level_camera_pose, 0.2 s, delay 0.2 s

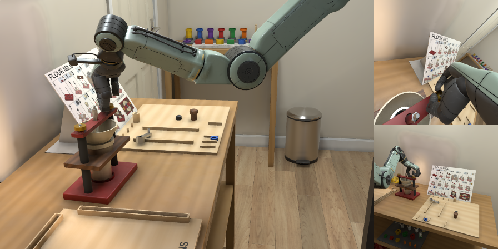R -243 392 1152, 0 100 0, -32 0 95, 4, tips 27 38 128, 24 70 130, 8 53 79, -13 51 70. Base. Camera 582, -1 36 93, 100 3 0
R439598538500600500468500595004t500500500i500500500m500500500r500500500 B500500500

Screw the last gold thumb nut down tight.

R439598538500600500468500595006t501499500i500502500m500501497r500500499
